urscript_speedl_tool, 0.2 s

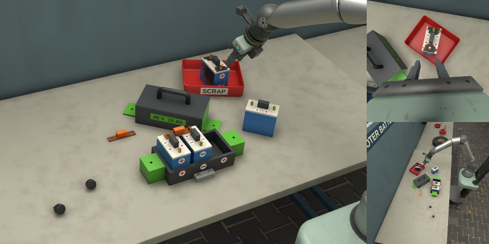R 218 920 1467, -33 87 36, 73 -1 69, 40. Camera 1918, 4 63 78, 100 -6 0

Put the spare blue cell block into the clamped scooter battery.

speedl(in_tool([-0.218, -0.064, -0.132, 0.41, -0.04, -0.69]), a=5)
rq_move(163)
